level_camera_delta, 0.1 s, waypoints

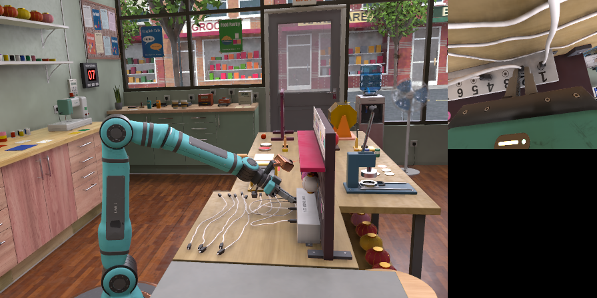R 257 565 1526, 81 58 -14, 17 0 99, 10. Camera 611, -1 22 98, 100 4 0

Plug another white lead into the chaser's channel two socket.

R500501499500501500512
